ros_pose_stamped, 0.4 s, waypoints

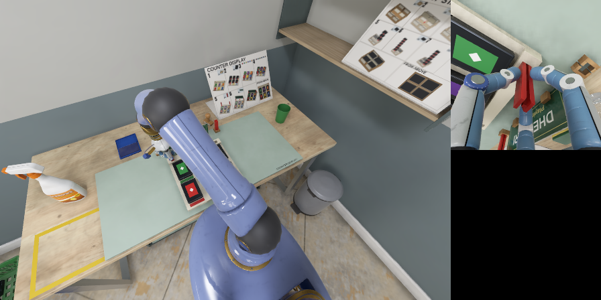R 561 121 72, -2 -8 -100, 100 4 -3, 16, tips 0 -16 146, 13 7 146, -14 8 147. Base. Camera 5 116 780, 52 -28 -81, -47 -88 0
pose: {position: {x: 0.5615, y: 0.1214, z: 0.0721}, orientation: {x: 0.692, y: 0.721, z: -0.037, w: 0.019}}
gripper: {position: 0.0157}
thumb: {thumb_x: 0.0000, thumb_y: -0.0164, thumb_z: 0.1461}
index: {index_x: 0.0134, index_y: 0.0074, index_z: 0.1464}
middle: {middle_x: -0.0138, middle_y: 0.0076, middle_z: 0.1465}
base: {forward: 0.0000, left: 0.0000, turn_left: 0.000}

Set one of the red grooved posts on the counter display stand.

pose: {position: {x: 0.5611, y: 0.1203, z: 0.0708}, orientation: {x: 0.692, y: 0.722, z: -0.024, w: 0.016}}
gripper: {position: 0.0008}
thumb: {thumb_x: 0.0000, thumb_y: -0.0123, thumb_z: 0.1448}
index: {index_x: 0.0070, index_y: 0.0041, index_z: 0.1432}
middle: {middle_x: -0.0074, middle_y: 0.0044, middle_z: 0.1434}
